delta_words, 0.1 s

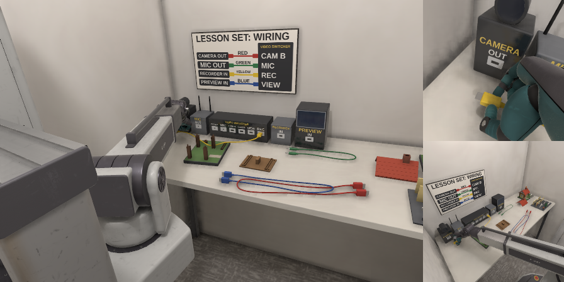R -219 564 1317, -39 90 19, 44 0 90, 0, tips 18 34 105, 18 60 105, 7 31 72, -8 28 64, -17 31 56. Base. Camera 596, -3 43 90, 100 8 0

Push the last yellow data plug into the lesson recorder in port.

R right 7 up 12 near 3 cw 3t500507496i501492496m500501498r499501498l500500500
